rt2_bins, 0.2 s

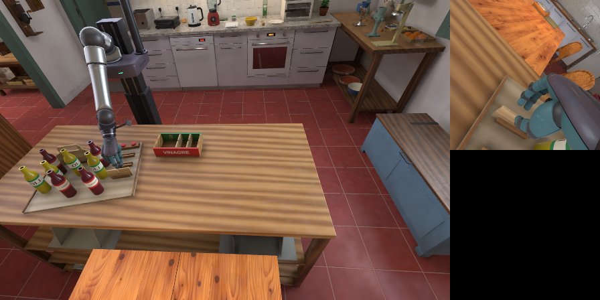R 682 217 107, 10 3 -100, 96 24 10, 17, tips 15 31 124, 23 63 125, 7 63 125, -10 40 66, -21 39 60. Base. Camera 1362 845 860, -71 -10 -69, -7 100 -7

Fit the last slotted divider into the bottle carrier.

0 130 126 121 128 128 128 210 128 128 128 128 128 128 128 128 128 128 128 128 128 128 128 128 128 128
